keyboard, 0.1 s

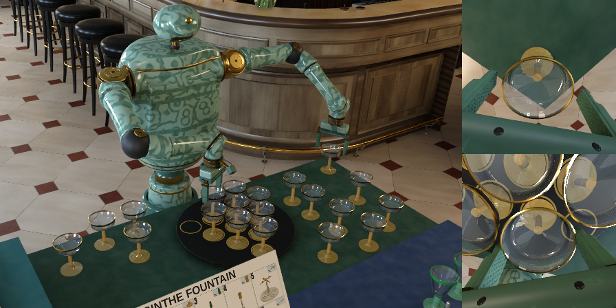R -37 1008 1579, -2 100 1, -45 1 -90, 88. L 466 1024 1991, -2 100 3, -88 -3 47, 110. Base. Camera 1136, 1 47 88, 100 -3 0

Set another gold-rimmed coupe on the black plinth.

R> d1 f1 x4 L> f2
